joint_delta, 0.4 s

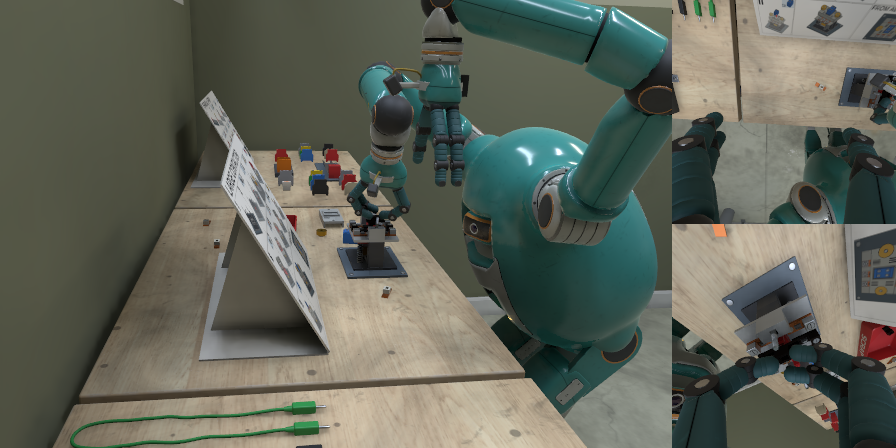R joints 154 21 -93 81 124 -102 111, 398 66 110, -1 -37 -93, 91 -39 15, 7, tips 0 -14 130, 12 13 131, -12 7 130. L joints 35 140 22 96 -38 104 -59, 375 316 274, 0 0 -100, 0 -100 0, 126, tips 0 75 145, 12 -74 147, -12 -74 147. Torso joints 345. Base. Camera 639 1083 443, -15 -94 -32, -99 14 3

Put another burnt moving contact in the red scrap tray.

R503501504495502493497497t500501499i500498499m500501500 L501500500500500500500500 B500500500
